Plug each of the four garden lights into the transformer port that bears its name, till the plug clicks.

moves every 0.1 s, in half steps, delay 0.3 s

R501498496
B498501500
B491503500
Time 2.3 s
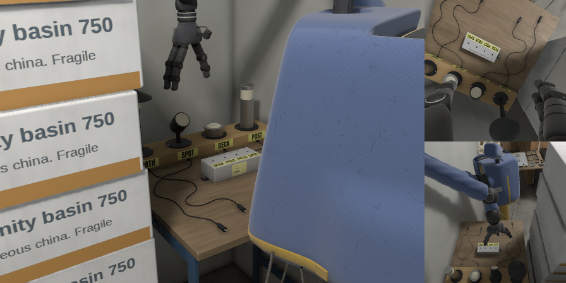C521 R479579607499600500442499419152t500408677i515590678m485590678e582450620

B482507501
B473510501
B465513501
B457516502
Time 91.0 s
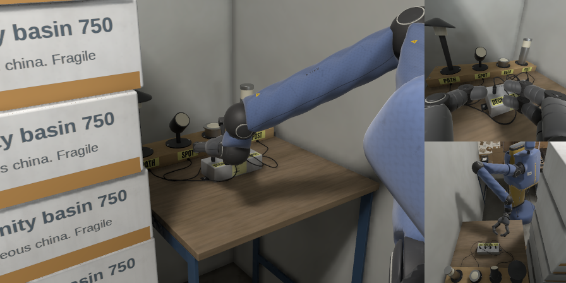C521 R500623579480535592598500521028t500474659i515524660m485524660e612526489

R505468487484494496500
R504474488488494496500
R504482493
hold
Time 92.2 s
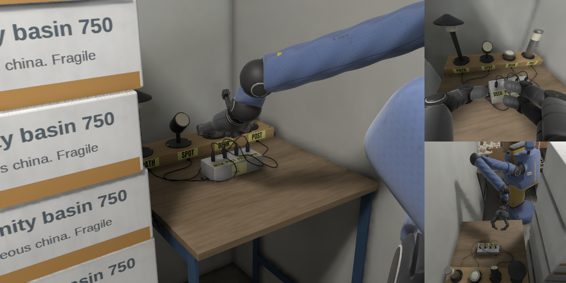C521 R502613575474553581595500530028t500474659i515524660m485525660e621518481

hold
hold
hold
hold
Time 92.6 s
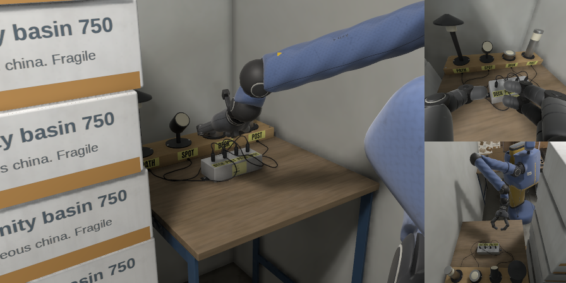C521 R502613575474553581595500530028t500474659i515524660m485525660e621518481

hold
hold
hold
hold
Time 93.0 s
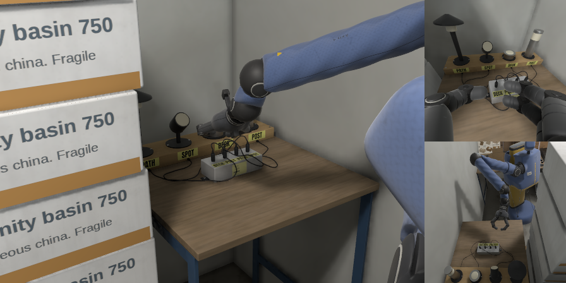C521 R502613575474553581595500530028t500474659i515524660m485525660e621518481

done
